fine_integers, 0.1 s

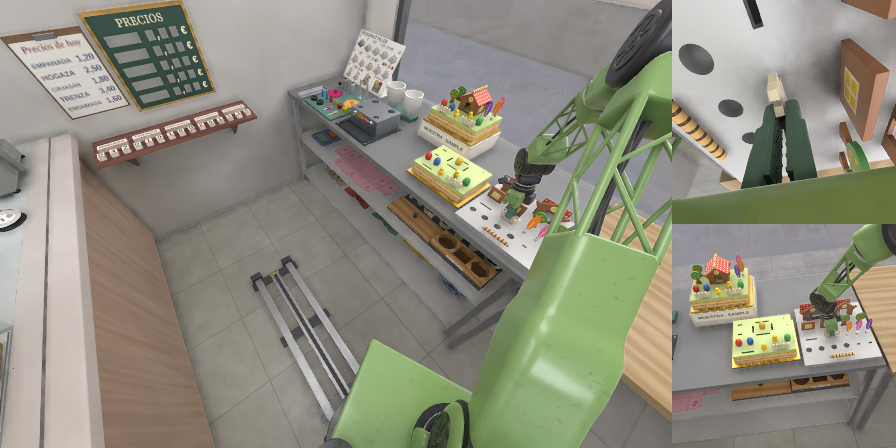R 862 -71 17, -9 -18 -98, 89 -46 0, 6. Camera 6 230 760, 54 29 -79, 47 -88 0
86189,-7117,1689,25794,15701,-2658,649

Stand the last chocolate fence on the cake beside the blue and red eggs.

86519,-6269,4089,25790,15683,-2643,631
